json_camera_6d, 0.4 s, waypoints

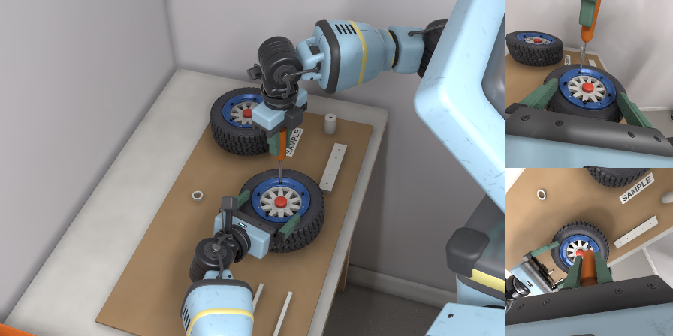R 56 -46 1242, 3 68 73, 68 -55 48, 22. L 35 83 1253, 53 -43 73, 84 38 -39, 110. Base. Camera 1078, -4 -68 -74
{"right": {"position": [0.056, -0.046, 1.242], "rotation": [-0.735, -0.481, 0.478, 0.678, -0.554, 0.484], "gripper": 0.022}, "left": {"position": [0.035, 0.083, 1.253], "rotation": [0.108, -0.822, -0.560, 0.841, 0.376, -0.389], "gripper": 0.110}, "base": [0.000, 0.000, 0.000]}

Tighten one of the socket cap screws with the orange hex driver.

{"right": {"position": [0.057, -0.044, 1.245], "rotation": [0.089, -0.737, 0.669, 0.996, 0.045, -0.083], "gripper": 0.000}, "left": {"position": [0.036, 0.086, 1.257], "rotation": [0.110, -0.829, -0.549, 0.839, 0.373, -0.396], "gripper": 0.110}, "base": [0.000, 0.000, 0.000]}
